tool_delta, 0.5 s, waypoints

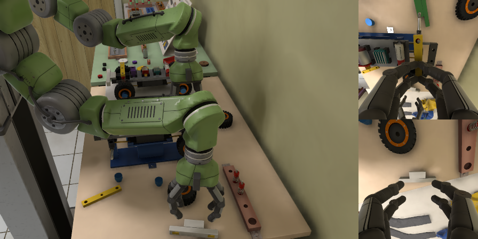R 37 580 449, -2 99 -13, 99 0 -10, 57, tips 18 -37 147, 18 36 146, -18 37 146, -18 -36 147. L 21 491 739, 3 98 -17, 98 0 17, 0, tips 18 6 146, 18 -7 146, -18 -6 147, -18 6 147. Base. Camera 670, 0 58 81, 100 0 0

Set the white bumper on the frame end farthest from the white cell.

R501499515499498500501t500500500i500500500m500500500r500500500 L502499512500500500501t500495497i500508497m500510496r500490496 B500500500
